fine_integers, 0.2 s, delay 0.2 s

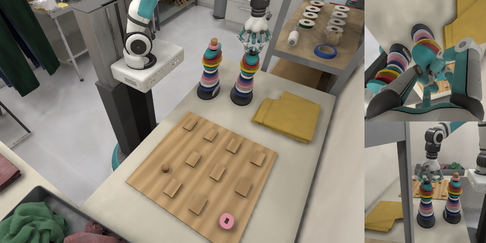R 467 349 280, 11 -6 -99, 36 -93 9, 53, tips 0 28 100, 26 -8 108, 24 23 148, -19 37 147, -26 -8 108. Base. Camera 719 -626 842, -37 54 -76, 83 56 0
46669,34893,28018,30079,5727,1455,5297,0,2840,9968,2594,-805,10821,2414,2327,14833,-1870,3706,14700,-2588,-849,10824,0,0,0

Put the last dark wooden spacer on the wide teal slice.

46662,34886,28029,30082,5731,1454,7364,0,2761,10020,2535,-801,10902,3291,3615,15038,-2900,5157,14906,-2520,-797,10867,7,-9,0
